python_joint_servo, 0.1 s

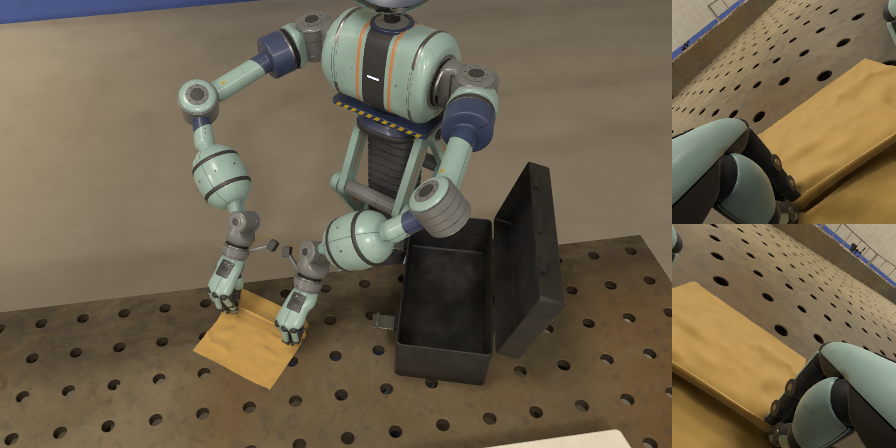R joints 83 22 -118 87 -145 49 -89, 617 -64 18, 4 1 -100, 99 12 4, 0, tips 14 37 125, 25 46 124, 7 48 126, -10 40 61. L joints 88 23 -125 94 37 -57 109, 593 106 16, 3 1 -100, -99 -13 -3, 0, tips 13 -36 125, 23 -46 124, 6 -47 125, -10 -40 63. Torso joints 463. Camera 1162 731 1212, -54 -45 -71, -61 79 -4
right.servo_j([1.444, 0.384, -2.052, 1.519, -2.525, 0.859, -1.555])
right.gripper.move(0.000)
right.move_thumb(0.014, 0.037, 0.125)
right.move_index(0.025, 0.046, 0.124)
right.move_middle(0.007, 0.048, 0.126)
right.move_ring(-0.010, 0.040, 0.061)
left.servo_j([1.529, 0.398, -2.190, 1.632, 0.639, -1.003, 1.902])
left.gripper.move(0.000)
left.move_thumb(0.013, -0.036, 0.125)
left.move_index(0.023, -0.046, 0.124)
left.move_middle(0.006, -0.047, 0.125)
left.move_ring(-0.010, -0.040, 0.063)
torso.move(0.463)

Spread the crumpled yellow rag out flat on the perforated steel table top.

right.servo_j([1.465, 0.403, -2.043, 1.567, -2.579, 0.888, -1.516])
right.move_thumb(0.019, 0.070, 0.109)
right.move_index(0.018, 0.033, 0.118)
right.move_middle(0.004, 0.032, 0.116)
right.move_ring(-0.010, 0.041, 0.059)
left.servo_j([1.549, 0.414, -2.179, 1.676, 0.587, -1.047, 1.931])
left.move_thumb(0.019, -0.069, 0.109)
left.move_index(0.018, -0.032, 0.117)
left.move_middle(0.004, -0.032, 0.116)
left.move_ring(-0.010, -0.040, 0.060)
torso.move(0.465)
